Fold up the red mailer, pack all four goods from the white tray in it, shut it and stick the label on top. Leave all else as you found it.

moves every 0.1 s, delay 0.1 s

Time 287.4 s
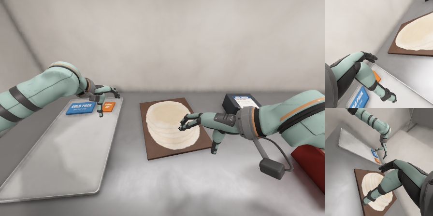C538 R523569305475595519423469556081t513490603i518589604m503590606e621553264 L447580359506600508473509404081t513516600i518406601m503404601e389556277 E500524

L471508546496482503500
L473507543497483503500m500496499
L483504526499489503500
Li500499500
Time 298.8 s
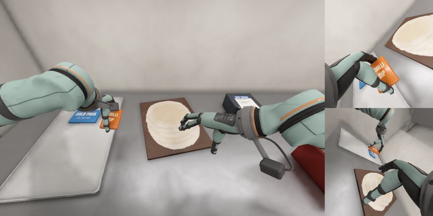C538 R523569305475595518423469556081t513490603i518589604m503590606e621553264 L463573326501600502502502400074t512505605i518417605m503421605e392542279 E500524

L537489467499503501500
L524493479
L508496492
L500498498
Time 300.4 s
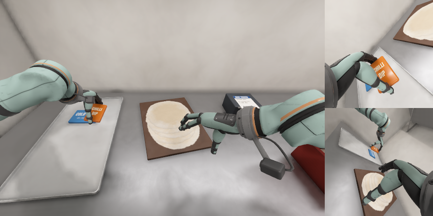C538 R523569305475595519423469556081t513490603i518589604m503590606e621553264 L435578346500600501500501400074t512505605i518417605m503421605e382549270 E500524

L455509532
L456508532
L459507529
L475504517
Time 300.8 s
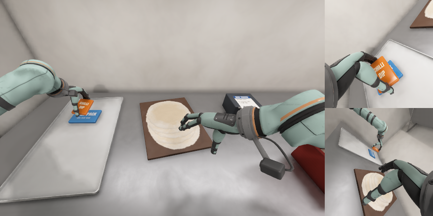C538 R523569305475595519423469556081t513490603i518589604m503590606e621553264 L415583360500600501500501400074t512505605i518417605m503421605e383553270 E500524

L493500505
Lt501477502m500505501
hold
hold
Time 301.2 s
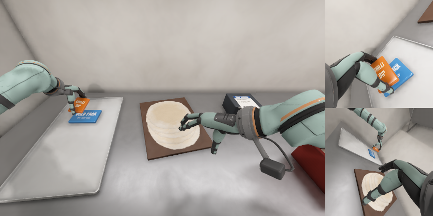C538 R523569305475595519423469556081t513490603i518589604m503590606e621553264 L413583361500600501500501400074t512505605i518417605m503421605e383554271 E500524

hold
L501498500t501474501i499520501m500507500
L501498500t501473501
Li499521501
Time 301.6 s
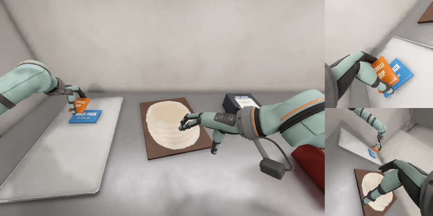C538 R523569305475595519423469556081t513490603i518589604m503590606e621553264 L413583362500600501500501400073t512505604i518418605m503421606e383554271 E500524

L501498499t501474502i499519502m500505500
Lt501477502i499517502
Lt501479502i499516501m501503500
L499509502t501479502
L497528507
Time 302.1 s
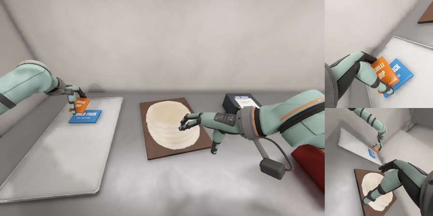C538 R523569305475595519423469556081t513490603i518589604m503590606e621553264 L414583362500600501500501400074t512506604i517418605m503421606e383554271 E500524

L498535508
L499528504t501480502i500515502m500503500
L500516500
L500505498t501481502i500514502
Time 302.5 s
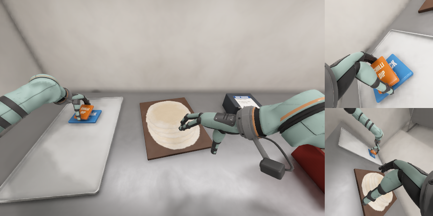C538 R523569305475595518423469556081t513490603i518589604m503590606e621553264 L413597365500600501500501400074t512506604i518418605m504421606e385561272 E500524

Lt501480502
Lt501478502i499516501m500505500
Lt502477502i499518501m500506500
Lt501489502i499509501m500503500
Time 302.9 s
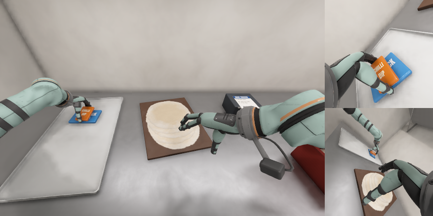C538 R523569305475595519423469556081t513490603i518589604m503590606e621553264 L412598365500600502500502400074t512506604i518418605m504420606e385561272 E500524

Lt501500500i500499500m500499500
Lt500501500i500498500
Lt500501500i500498500m500498500
Lt500501500i500498500m500497500
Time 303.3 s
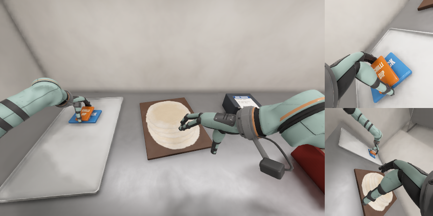C538 R523569305475595519423469556081t513490603i518589604m503590606e621553264 L412598365500600502500502400078t512508604i518416605m504420606e385561272 E500524

Lt500501499i500498500m500496500
Lt500507497i500492498m500486499
Lt499514493i500488495m500479495
Lt501510495i500491495m500480493
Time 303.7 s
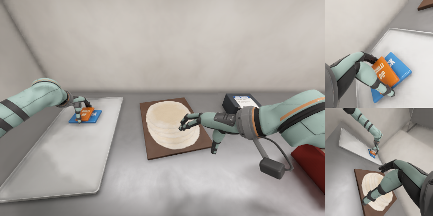C538 R523569305475595519423469556081t513490603i518589604m503590606e621553264 L412598365500600502500502400081t512512602i518410604m504413605e385561272 E500524

Lt501505498i500496497m500492496
Lt501499500i500498498m500500499
Li500497498
hold
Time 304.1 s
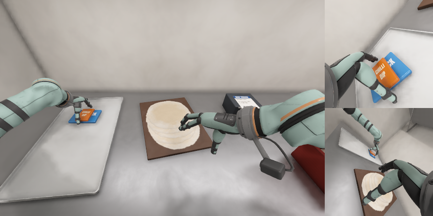C538 R523569305475595519423469556081t513490603i518589604m503590606e621553264 L413598365500600501500501400081t513519599i518406602m504400600e385561272 E500524

Li500497497m500501500
Li500497497m500501500
Li500497497
Li500497497
Li500497497
L501502499i500497497
L501508500i500497497
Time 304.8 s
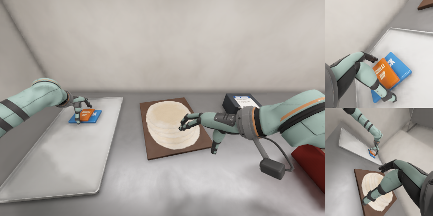C538 R523569305475595519423469556081t513490603i518589604m503590606e621553264 L413598365500600501500501400081t513518599i517406602m504402601e385561272 E500524

L501508500i501497497
L501504499i501497497
Li501497497
Li500497497
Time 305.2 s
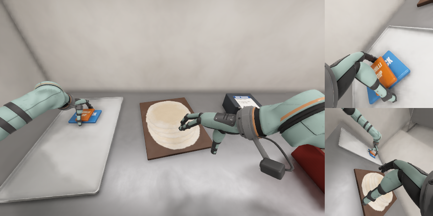C538 R523569305475595518423469556081t513490603i518589604m503590606e621553264 L413601365500600501500501400081t513518599i518406602m504402601e385563272 E500524

Li500497497
L500498499t500494503i500509503m500506503
Lt500489505m500511504
Lt500489505m500512504
Lt500499500i500498499m500511502
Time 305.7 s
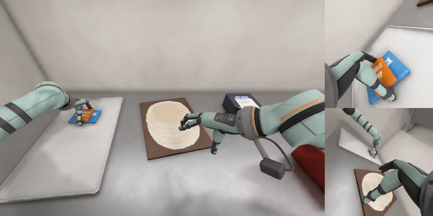C538 R523569305475595519423469556081t513490603i518589604m503590606e621553264 L413601365500600502500502400081t512515601i518414605m504409604e385563272 E500524

Li500501500m500499500
Lt501489503i500507502m500498500
Lt500490503i500505501m500496500
Lm500499500
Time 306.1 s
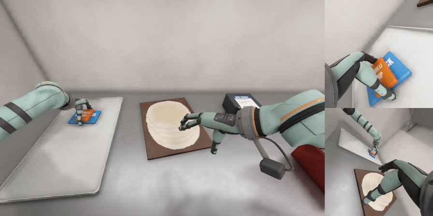C538 R523569305475595519423469556081t513490603i518589604m503590606e621553264 L413601365500600502500502400081t512514601i518415606m504412605e385563272 E500524

Li500504501
Lt501491503i500506502m500501501
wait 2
L500491499
L500476499t500493502i499505501
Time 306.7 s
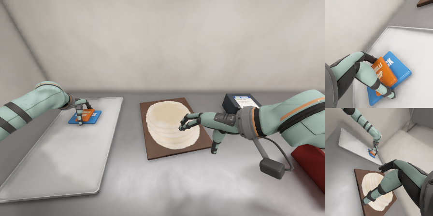C538 R523569305475595519423469556081t513490603i518589604m503590606e621553264 L413601365500600501500501400081t512512602i518415605m504412606e385562272 E500524

L505466496
L514464488
L524469480t500490503i500508501m500505500
L534478472t500487504i500512501m500506500
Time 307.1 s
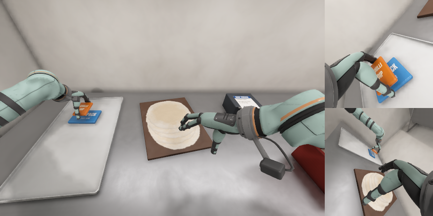C538 R523569305475595518423469556081t513490603i518589604m503590606e621553264 L416589363500600502500502400081t512511603i518415605m504413606e384557272 E500524

L541485468t501485504i500512501
L543487466t501484504i500512501m500503500
L543486466
L543486466t501483504i499513501m500502500
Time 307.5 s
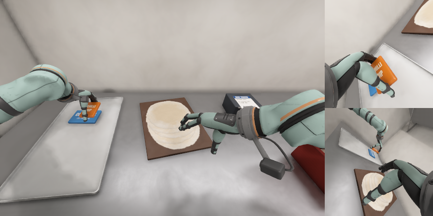C538 R523569305475595518423469556081t513490603i518589604m503590606e621553264 L434581348499600502500502400079t512510603i518418605m504419606e383551271 E500524

L544486465t501482504i499514502m500502500
L544486465
L543487466t501480504i499516502m500502500
L543486466t501479503i499518501
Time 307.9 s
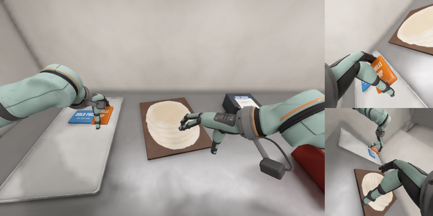C538 R523569305475595518423469556081t513490603i518589604m503590606e621553264 L453576333500600502500502400078t512509604i518417605m504420606e388546276 E500524

L543486466
L544486466t501477503i499519501m500503500
L534489473
L515494486t502476503i499518501m500503500
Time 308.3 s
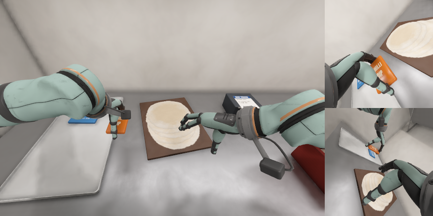C538 R523569305475595519423469556081t513490603i518589604m503590606e620553264 L471571319500600502500502400074t512507604i518419605m504421606e398537283 E500524

Lt502475503i499519501m500503500
hold
Lt501479503i499517501m500501500
L500498499t501483503i499515502m500500501
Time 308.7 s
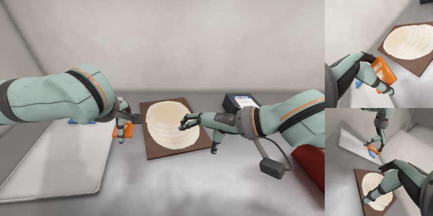C538 R523569305475595519423469556081t513490603i518589604m503590606e621553264 L473570317500600502500502400074t512507604i518419605m504422606e399536284 E500524

Lt501486503i499513502m500499500
Lt502474503i499521501m500503500 B499496500
Lt502467502i499526500m500506499 B497488500
Lt502465502i499528500m500507500 B494480500
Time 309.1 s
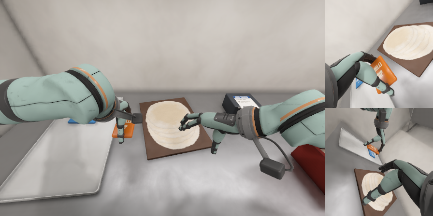C538 R523569305476595518423469556081t513490603i518589604m503590606e621553264 L473570317500600501500501400076t512508604i518418605m504421606e400536284 E500524

Lt502465501i499528499m500507500 B492472500
Lt502464501i499529499 B490464500
B488457501
Lt502462501i499529499m500506500 B486451501
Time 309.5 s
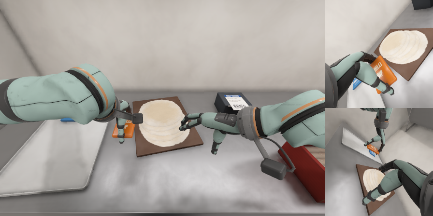C538 R524569305476595519423469556081t513490603i518589604m503590606e624553263 L473570317500600502500502400072t512506604i518420605m504424606e402536283 E500524

Lt502461500i499530499 B485446500
Lt502460500 B484441500
Lt502459499i499531498m500507499 B483437500
Lt503458499i499532498 B482435500
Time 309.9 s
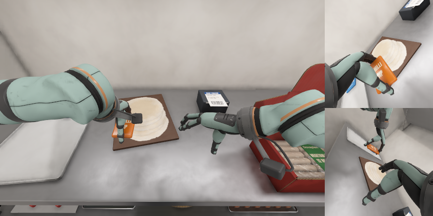C538 R523569305476595519423469556081t513490603i518589604m503590606e621553264 L473570317500600501500501400072t512506604i518420605m503424606e400536284 E500524

B481434501
B481434501
B482435500
B482437500
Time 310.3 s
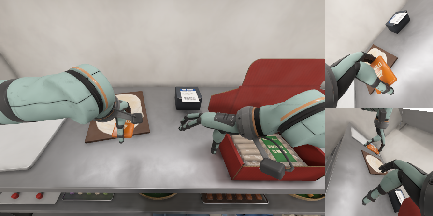C538 R523569305475595519423469556081t513490603i518589604m503590606e624553263 L473570317500600502500502400071t512506604i517420605m503425605e402536283 E500524

B483439500
B484443500
Lt502460499m500506500 B486449501
B488455501
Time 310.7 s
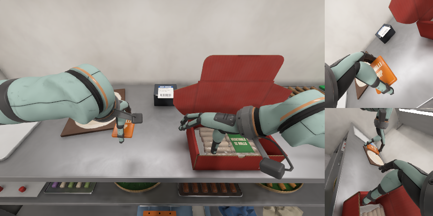C538 R523569305475595519423469556081t513490603i518589604m503590606e622553264 L473570317500600501500501400071t512506604i517420605m503425605e401536283 E500524

B489461500
B491469500
B493477500
B496484500
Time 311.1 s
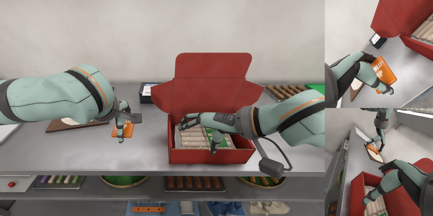C538 R523569306475595519423469556081t513490603i518589604m503590606e619553265 L473570318500600502500502400071t512506604i517420605m503425605e398537284 E500524

hold
hold
hold
hold
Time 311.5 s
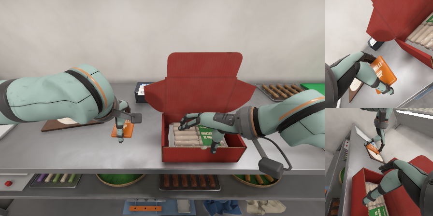C538 R523569306475595518423469556081t513490603i518589604m503590606e620553264 L473570317500600501500501400071t512506604i517420605m503425605e399536283 E500524

hold
hold
Lt503461500i499533498
hold
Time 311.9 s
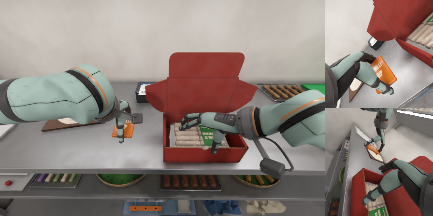C538 R523569305475595519423469556081t513490603i518589604m503590606e620553264 L473570317500600502500502400071t512506604i517420605m503425605e399536284 E500524

hold
hold
R528494503495509503500 L522499502500500494500
R556490507489517507500 L544499505500500489500
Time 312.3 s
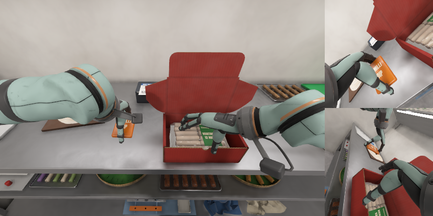C538 R525569305475595518424469557081t513490603i518589604m503590606e624551259 L474570318501600501500501400071t512506604i517420605m503425605e402537285 E500524

R566488508487520508500 L553499505500500487500
R567488508487520507500 L553500506501500486500
R565489508487520507500 L551500506501500486500e535521517
R559489508488519507500 L550500506500501486500
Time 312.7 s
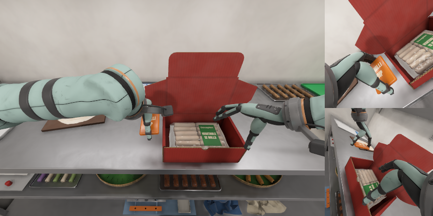C538 R549565309469594509445474580081t513490603i518589604m503590606e630538238 L494571320518598501500501400071t512506604i517420605m503425605e412540292 E500524

R536491505494512504500 L550501506500501486500
R512495501 L551501507501500485500
L552501507501500485500
L551502507501500486500
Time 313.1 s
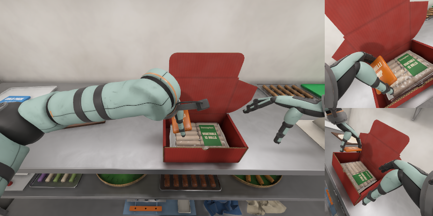C538 R566562312463593506462480590081t513490603i518589604m503590606e627521224 L518571324537593500500501400071t512506604i517420605m503425605e429548297 E500524

L546507506501500488500
L541514505501500491500
L535521505
L528525505
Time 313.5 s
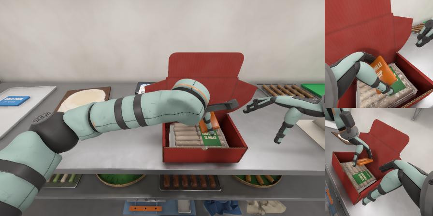C538 R566562311463593505462480590081t513490603i518589604m503590606e626521224 L539575327551586500500500400071t512506604i517420605m503425605e443556298 E500524

L518524503
L509521501
L503518500
L500514499
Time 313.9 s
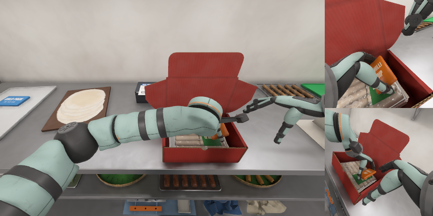C538 R566562311463593505462480590081t513490603i518589604m503590606e626521224 L548586329552585501500501400071t512506604i517420605m503425605e451562296 E500524

L499508498
hold
hold
hold
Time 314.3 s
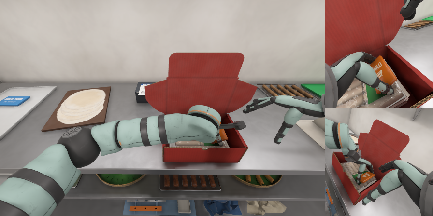C538 R566562311463593505462480590081t513490603i518589604m503590606e627521224 L548590329552585501500501400071t512506604i517420605m503425605e452565296 E500524

Lt500480502i500517501m500503500
Lt500499500i500500501m500500501
Lt500501499i500499500m500499500
Lt500501499i500499500m500498500
Lt500500499i500499500m500497500
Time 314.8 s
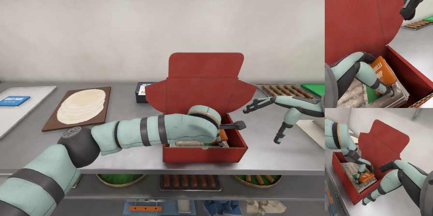C538 R566562311463593505462480590081t513490603i518589604m503590606e627521224 L548590329552585501500501400076t512509603i517418605m503424605e452565296 E500524

Lt500501499i500498500m500496500
Lt501510496i500489498m500485500
Lt505518489i500484493m500475494
Lt502514493i500488495m499473492
